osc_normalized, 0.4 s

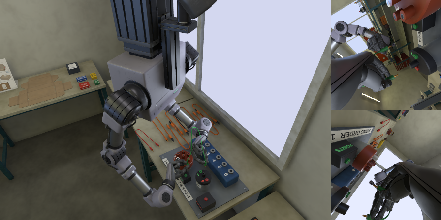R 164 0 1000, 47 88 3, -88 47 5, 5, tips 15 34 125, 21 55 126, 5 54 124, -12 43 56, -28 40 51. L 246 52 1029, 82 -54 -18, 55 84 -1, 6, tips 16 -36 125, 21 -58 126, 5 -57 125, -12 -43 56, -28 -40 51. Base. Camera 521 -631 1983, -45 62 -64, 83 55 -6

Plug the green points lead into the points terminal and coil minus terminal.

[-0.083, 0.042, -0.374, -0.017, 0.036, -0.017, 1.00, 0.000, 0.000, 0.000, 0.000, 0.000, 0.000, 0.000, 0.000, 0.000, 0.000, 0.000, 0.000, 0.000, 0.000, 0.000, -0.102, -0.008, -0.233, 0.051, 0.107, 0.092, 1.00, 0.000, 0.000, 0.000, 0.000, 0.000, 0.000, 0.000, 0.000, 0.000, 0.000, 0.000, 0.000, 0.000, 0.000, 0.000, 0.000, 0.000, 0.000]
